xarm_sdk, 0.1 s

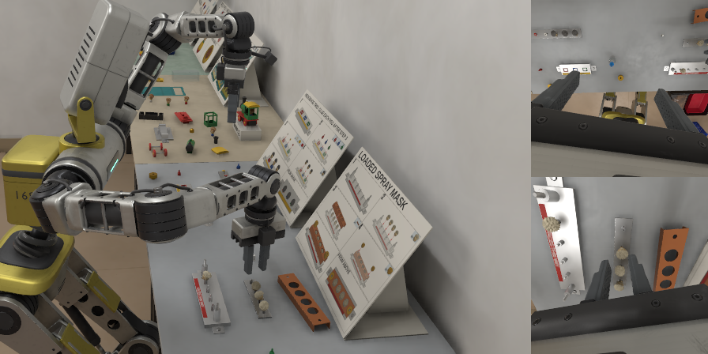R 463 -157 75, -1 0 -100, 85 53 -1, 27. L 380 137 338, 0 0 -100, 0 -100 0, 110. Base. Camera 451 -1409 864, 1 91 -41, 100 2 7
right.set_servo_cartesian([462.5, -156.5, 75.0, -179.6, 0.0, 122.1])
right.set_gripper_position(206)
left.set_servo_cartesian([380.0, 136.7, 337.6, 180.0, 0.0, 0.0])
left.set_gripper_position(850)
base.move(0.0, 0.0, 0.0)

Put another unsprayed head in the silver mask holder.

right.set_servo_cartesian([467.3, -157.8, 63.0, -180.2, 0.1, 118.8])
left.set_servo_cartesian([379.8, 136.5, 337.9, 180.0, 0.0, 0.0])
